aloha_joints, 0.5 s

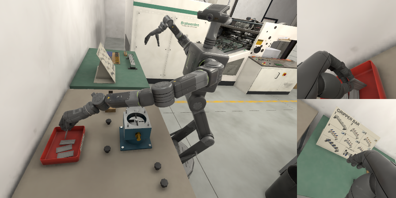R joints 122 91 -84 125 -89 91 -146, 333 -385 365, 0 0 -100, 100 0 0, 96, tips 15 -12 123, 21 106 124, 4 106 125, -13 107 122, -28 104 102. L joints 77 37 -100 46 32 -33 78, 721 429 78, 33 15 -93, -85 -38 -36, 0, tips 15 -40 125, 24 -54 126, 7 -55 126, -10 -43 56, -22 -42 51. Torso joints 390. Base. Camera 373 945 641, -5 -84 -54, -99 -2 13
[1.344, 0.638, -1.752, 0.808, 0.567, -0.569, 1.359, 0.00, 0.015, -0.040, 0.125, 0.024, -0.054, 0.126, 0.007, -0.055, 0.126, -0.010, -0.043, 0.056, -0.022, -0.042, 0.051, 2.129, 1.592, -1.468, 2.182, -1.561, 1.583, -2.553, 1.00, 0.015, -0.012, 0.123, 0.021, 0.106, 0.124, 0.004, 0.106, 0.125, -0.013, 0.107, 0.122, -0.028, 0.104, 0.102, 0.390, 0.000, 0.000, 0.000]

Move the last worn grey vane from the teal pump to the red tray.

[1.326, 0.626, -1.747, 0.782, 0.554, -0.553, 1.369, 0.02, 0.015, -0.039, 0.125, 0.024, -0.055, 0.126, 0.007, -0.056, 0.125, -0.010, -0.044, 0.055, -0.021, -0.042, 0.051, 2.128, 1.592, -1.468, 2.182, -1.561, 1.583, -2.552, 1.00, 0.015, -0.012, 0.123, 0.021, 0.106, 0.124, 0.004, 0.106, 0.125, -0.013, 0.107, 0.122, -0.028, 0.104, 0.102, 0.391, 0.000, 0.000, 0.000]
